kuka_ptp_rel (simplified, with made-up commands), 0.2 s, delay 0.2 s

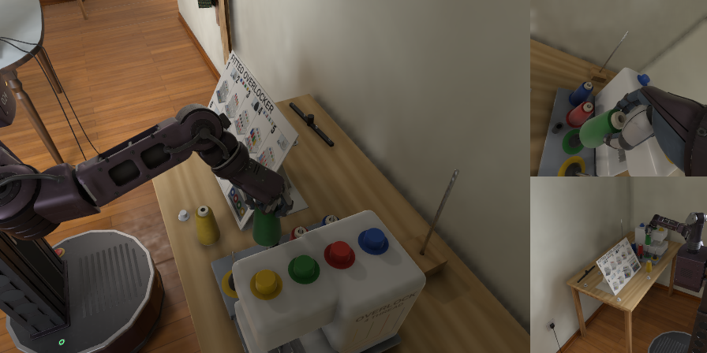R joints 65 68 -53 79 53 -74 44, 546 -488 253, 0 0 -100, 81 -59 0, 35, tips 13 14 104, 20 63 106, 5 62 105, -8 36 47, -18 35 42. Torso joints 637. Base. Camera 389 -883 769, 26 65 -72, 92 -39 -2

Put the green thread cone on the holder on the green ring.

PTP_REL {A1 -1.81, A2 0.05, A3 -0.28, A4 0.11, A5 -0.44, A6 1.82, A7 1.02}
GRIP(20.4)
